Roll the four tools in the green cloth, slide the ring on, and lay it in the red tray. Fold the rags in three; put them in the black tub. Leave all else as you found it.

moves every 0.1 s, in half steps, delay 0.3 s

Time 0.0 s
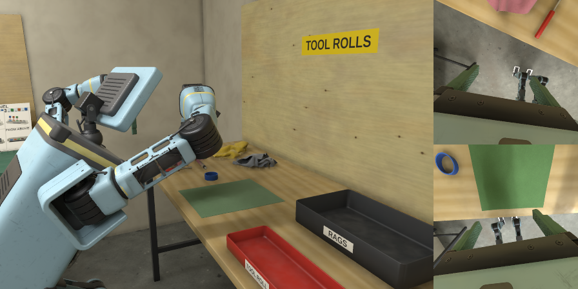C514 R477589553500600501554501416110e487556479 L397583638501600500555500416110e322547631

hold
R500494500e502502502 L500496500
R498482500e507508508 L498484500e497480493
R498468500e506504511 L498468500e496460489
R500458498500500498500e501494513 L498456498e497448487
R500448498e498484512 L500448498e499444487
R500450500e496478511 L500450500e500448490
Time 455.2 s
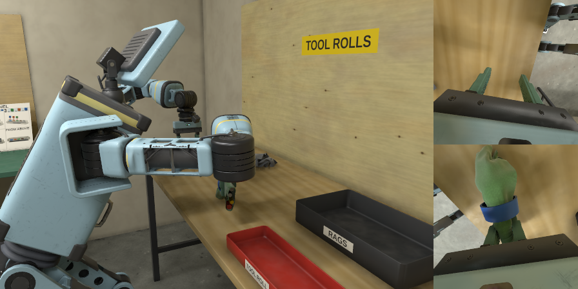C514 R507613510499600501600501510023e505559430 L467598598502600491405499469061e406534650

R530500414500488498500e456500426
R530500414500488498500e453502429
R532498415498488500500e454502437
R530498414498490500500e453504441
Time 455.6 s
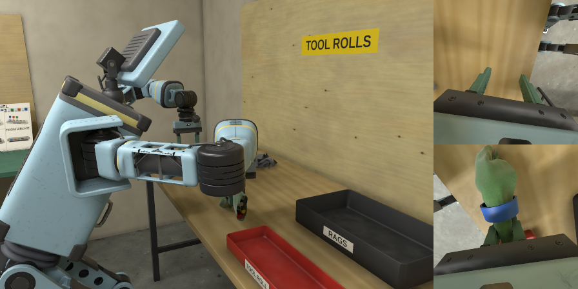C514 R512613492499600500598501518023e497560414 L467598598502600491405499469061e406535650

R532498417498490498500e452500445
R527500420498490500500
R528496422500490500500
R526500426500492500500
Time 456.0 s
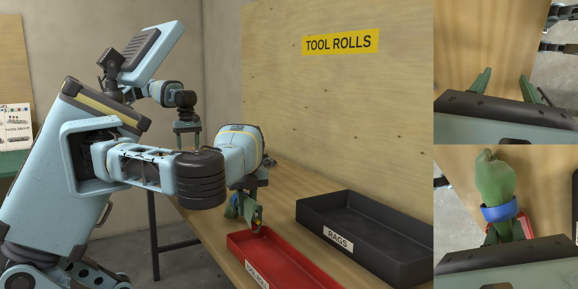C514 R519613473499600500596501527023e486561401 L467598598502600491405499469061e406535650

R524500432498492498500
R523500439498494498500
R522500445500496500500
R521500449500496500500
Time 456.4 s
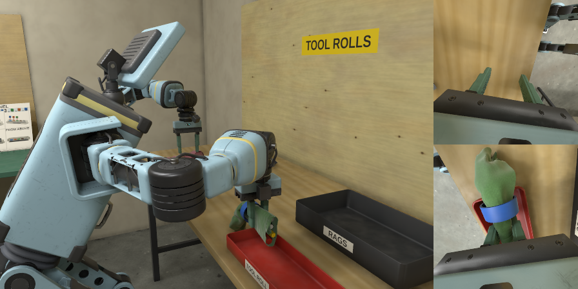C514 R524613457499600501594501533023e478562394 L467598598502600491405500469061e405535650

R518502453498496500500
R518504455498496500500
R518506455
R517506459500498498500
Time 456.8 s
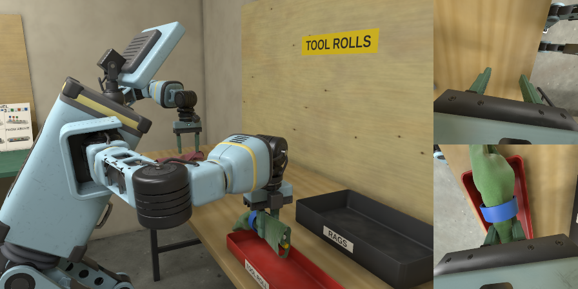C514 R529613445499600500593501537023e473562391 L467598598502600491405499469061e405535650

R513506466500498498500
R509504475
R506504483
R504502493
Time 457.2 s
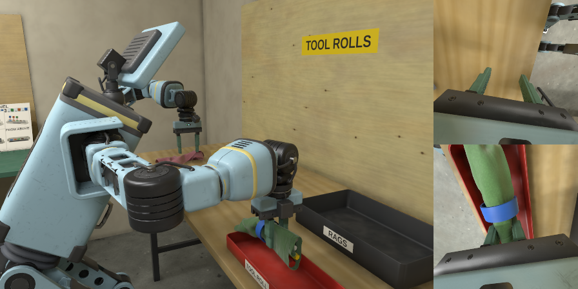C514 R532615436499600500592500539023e471563389 L467598598502600491405499469061e405535649

hold
R500498500500498500500
R500498500
hold
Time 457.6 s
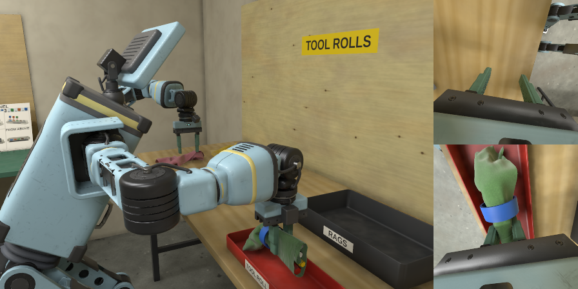C514 R533616433500600500592500539023e470563389 L467598598502600491405499469061e405535649

hold
hold
hold
hold
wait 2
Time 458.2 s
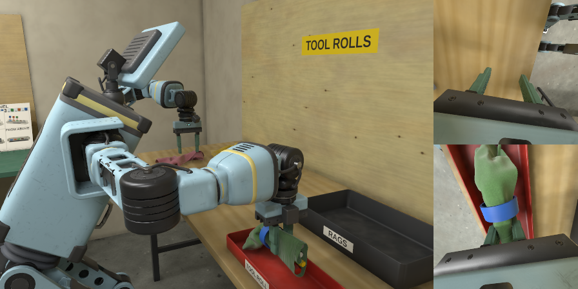C514 R533616433499600500592500540023e470563389 L467598598502600491405499469061e405535650

hold
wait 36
R501504496e500490500
R504510493
R505518487
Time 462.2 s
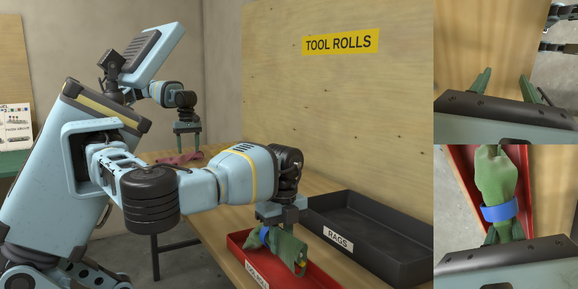C514 R533616433499600500592500540023e470563389 L467598598502600491405499469061e405535650

R506524483 L500502500
R508520481
R508522483
R505522485
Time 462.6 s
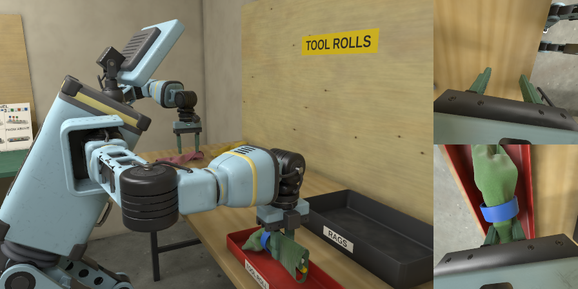C514 R535620430499600500592500540023e469562388 L467598598502600491405499469061e406534649

R504520489
R504518491
R504518491
R504512493
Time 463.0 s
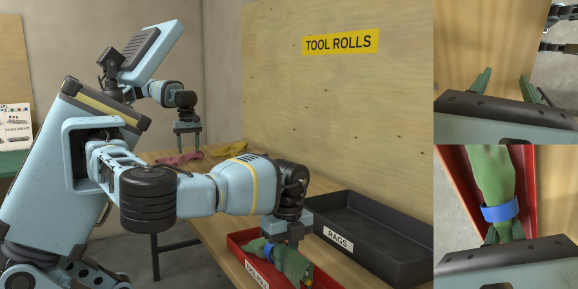C514 R536624427499600500592500540023e469563388 L467598598502600491405499469061e406534649

R503508496
R500504498
R500502500
hold
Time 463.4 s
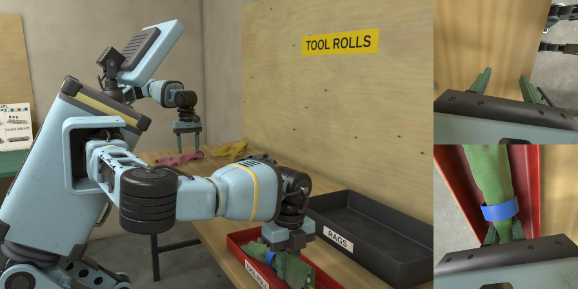C514 R536627425500600500592500540023e469563388 L467598598502600491405500469061e406534649

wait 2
R500502500
R500506500
R500508500
R500512498
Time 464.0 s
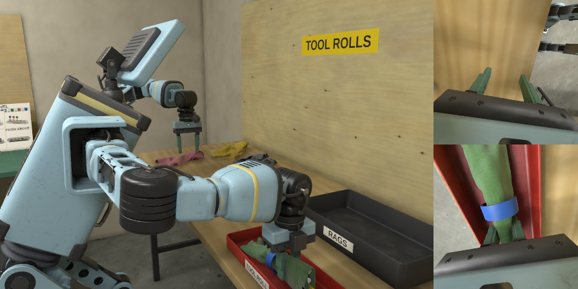C514 R536627425500600500592500540023e469563388 L467598598502600491405499469061e406534649

R500500500
hold
hold
hold
